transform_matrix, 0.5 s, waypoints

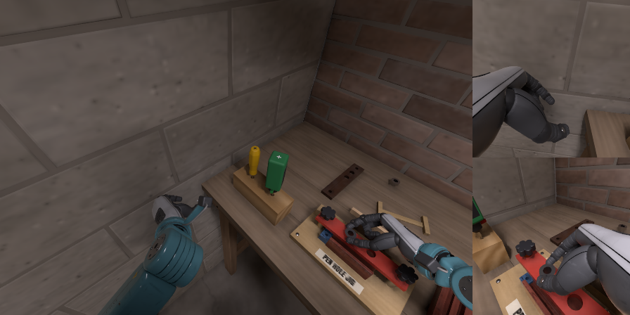R 365 -284 942, 25 66 -70, 94 -34 1, 10, tips 15 29 124, 15 66 125, 7 44 66. L 430 127 973, 64 -30 -70, -43 -90 0, 25, tips 15 -19 124, 15 -75 125, 6 -43 74. Base. Head 0 45. Camera 126 0 1440, 71 0 -70, 0 -100 0
right matrix: 0.232 0.941 0.248 0.365 0.666 -0.340 0.664 -0.284 0.709 0.011 -0.705 0.942; gripper: 0.010; thumb: 0.015 0.029 0.124; index: 0.015 0.066 0.125; middle: 0.007 0.044 0.066
left matrix: 0.637 -0.427 0.642 0.430 -0.301 -0.904 -0.303 0.127 0.709 0.000 -0.705 0.973; gripper: 0.025; thumb: 0.015 -0.019 0.124; index: 0.015 -0.075 0.125; middle: 0.006 -0.043 0.074
base: 0.000 0.000 0.000
head: 0.002 0.781

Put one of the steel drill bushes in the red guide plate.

right matrix: 0.232 0.940 0.248 0.365 0.666 -0.340 0.664 -0.284 0.709 0.011 -0.705 0.940; gripper: 0.014; thumb: 0.015 0.026 0.124; index: 0.015 0.069 0.126; middle: 0.006 0.044 0.067
left matrix: 0.637 -0.427 0.642 0.430 -0.301 -0.904 -0.303 0.128 0.709 0.000 -0.705 0.973; index: 0.015 -0.075 0.126
